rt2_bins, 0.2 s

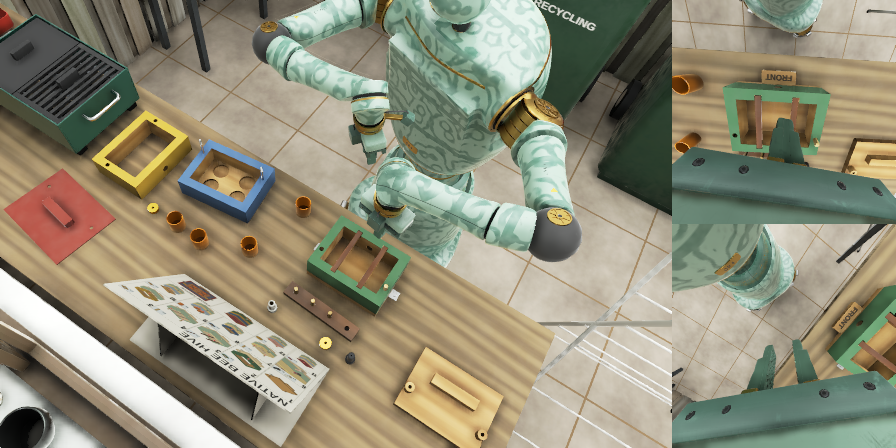R 336 16 181, -12 4 -99, 38 93 -1, 25. L 442 189 164, 2 0 -100, -18 98 0, 0. Base. Camera 886 500 1175, -33 -34 -88, -80 60 7

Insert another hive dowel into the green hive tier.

0 128 128 128 128 128 128 198 128 128 128 128 128 128 254 128 128 128
